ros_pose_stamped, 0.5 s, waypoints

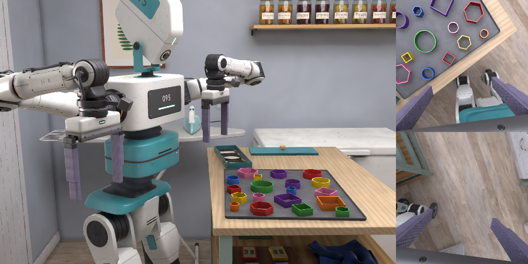R 308 -522 1096, 0 0 -100, 0 -100 0, 128. L 283 113 1090, 0 0 -100, 0 -100 0, 128. Base. Camera 976 -1212 1418, -49 85 -21, 87 50 -1
right_pose: {position: {x: 0.3078, y: -0.5224, z: 1.0960}, orientation: {x: -1.000, y: 0.000, z: 0.000, w: 0.000}}
right_gripper: {position: 0.1280}
left_pose: {position: {x: 0.2833, y: 0.1131, z: 1.0896}, orientation: {x: 1.000, y: 0.000, z: -0.001, w: 0.000}}
left_gripper: {position: 0.1280}
base: {forward: 0.0000, left: 0.0000, turn_left: 0.000}

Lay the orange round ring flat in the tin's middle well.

right_pose: {position: {x: 0.3076, y: -0.5224, z: 1.0961}, orientation: {x: -1.000, y: 0.000, z: 0.000, w: 0.000}}
left_pose: {position: {x: 0.3219, y: 0.0820, z: 1.0488}, orientation: {x: 0.989, y: 0.136, z: -0.056, w: 0.008}}
left_gripper: {position: 0.0880}
base: {forward: 0.0002, left: 0.0000, turn_left: 0.000}
